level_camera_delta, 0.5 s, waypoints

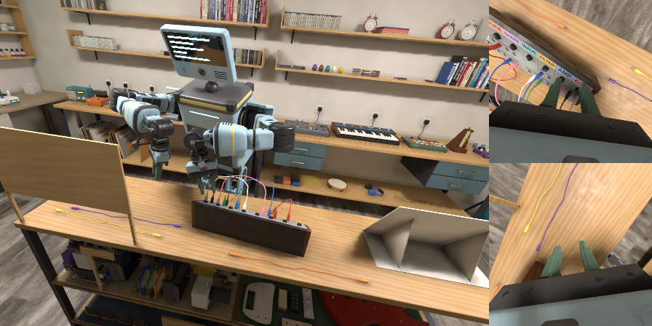R -328 513 809, -19 98 1, -55 -12 83, 34. L -99 516 720, 24 97 -11, -97 23 -6, 34. Base. Camera 719, 4 47 88, 100 -8 0

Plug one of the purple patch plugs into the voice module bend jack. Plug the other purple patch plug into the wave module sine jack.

R317513489489527524500 L432514497473450488500 B500500500
